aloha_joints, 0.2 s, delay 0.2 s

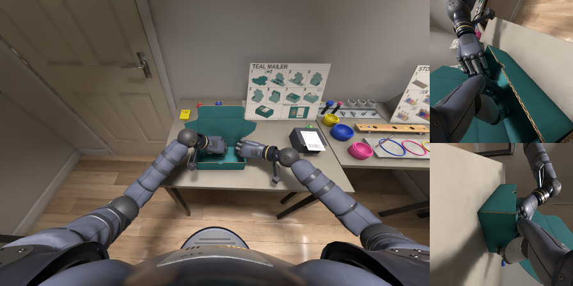R joints 12 42 -32 107 72 -33 -91, 523 -133 37, 75 16 -64, -10 99 13, 4, tips 13 40 122, 21 58 124, 4 59 124, -13 60 122, -27 60 109. L joints 26 14 -38 98 43 -69 -60, 514 -9 21, 42 -1 -91, 5 100 1, 26, tips 15 -26 124, 21 -67 125, 4 -67 126, -13 -68 122, -27 -69 109. Torso joints 703. Base. Head 0 53. Camera 122 0 607, 61 0 -80, 0 -100 0
[0.448, 0.238, -0.670, 1.712, 0.754, -1.202, -1.039, 0.27, 0.015, -0.026, 0.124, 0.021, -0.067, 0.125, 0.004, -0.067, 0.126, -0.013, -0.068, 0.122, -0.027, -0.069, 0.109, 0.202, 0.727, -0.560, 1.873, 1.256, -0.585, -1.595, 0.04, 0.013, 0.040, 0.122, 0.021, 0.058, 0.124, 0.004, 0.059, 0.124, -0.013, 0.060, 0.122, -0.027, 0.060, 0.109, 0.703, 0.000, 0.000, 0.000, 0.000, 0.921]

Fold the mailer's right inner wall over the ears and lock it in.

[0.447, 0.233, -0.679, 1.689, 0.744, -1.198, -1.044, 0.34, 0.015, -0.027, 0.125, 0.024, -0.080, 0.127, 0.004, -0.068, 0.126, -0.013, -0.068, 0.122, -0.027, -0.069, 0.109, 0.194, 0.712, -0.570, 1.881, 1.161, -0.571, -1.579, 0.00, 0.019, 0.058, 0.114, 0.020, 0.052, 0.122, 0.004, 0.053, 0.122, -0.012, 0.055, 0.120, -0.027, 0.058, 0.108, 0.702, 0.000, 0.000, 0.001, 0.001, 0.920]
